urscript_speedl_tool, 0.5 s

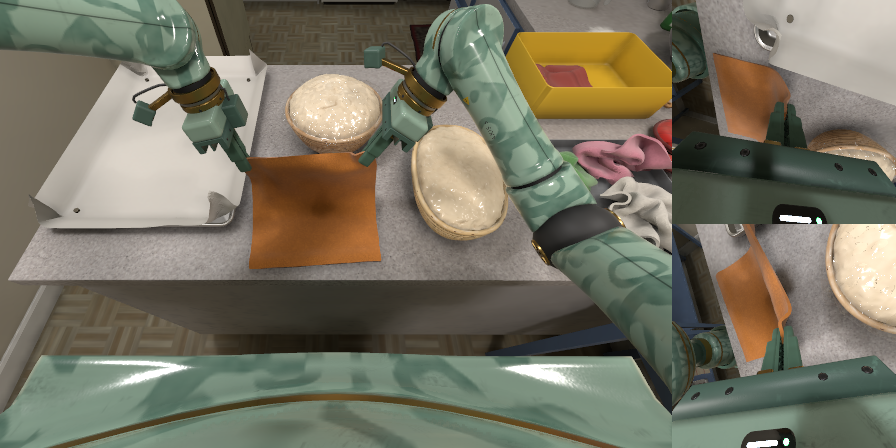R 55 378 355, -50 86 -10, 10 17 98, 3. L -163 383 345, 21 97 -9, -4 10 99, 3. Base. Head 0 60. Camera 499, 0 87 50, 100 0 0

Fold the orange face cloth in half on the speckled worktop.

speedl(in_tool([0.000, 0.004, 0.004, 0.00, 0.00, 0.00]), a=5) # right
rq_move(255) # right
speedl(in_tool([0.000, 0.004, 0.004, 0.00, 0.00, 0.00]), a=5) # left
rq_move(255) # left
set_base([0.000, 0.000, 0.000])
set_head([0.00, 0.00])
